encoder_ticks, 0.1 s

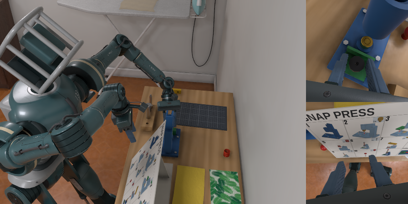R joints 123 4 -97 110 -76 70 -100, 325 91 306, 23 15 -96, 42 -91 -4, 45. L joints 50 94 -89 90 -32 46 -102, 350 462 58, 32 -57 -76, -87 -50 0, 34. Torso joints 387. Base. Camera 743 -738 1173, -30 73 -61, 92 38 1
3444,2096,948,3302,1189,2849,913,45,2621,3113,1034,3070,1681,2577,884,34,387,0,0,2048

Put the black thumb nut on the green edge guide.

3444,2096,949,3302,1189,2849,914,45,2621,3114,1035,3071,1680,2576,884,41,387,0,0,2048
